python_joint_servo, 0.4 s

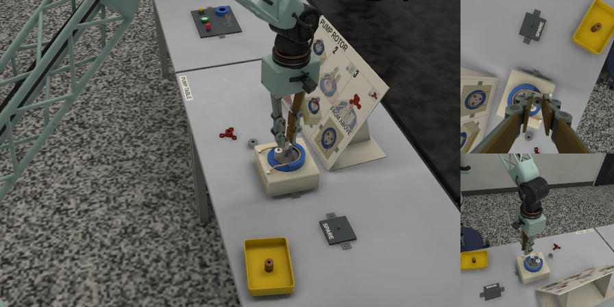R joints -31 50 83 0 48 -72, 797 462 186, -2 -1 -100, -97 -22 2, 21. Torso joints 207. Camera 437 -581 1140, 14 72 -68, 97 -22 -3
arm.servo_j([-0.542, 0.880, 1.447, -0.001, 0.835, -1.254])
arm.gripper.move(0.021)
torso.move(0.207)

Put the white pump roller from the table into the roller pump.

arm.servo_j([-0.545, 0.949, 1.354, 0.005, 0.839, -1.555])
arm.gripper.move(0.000)
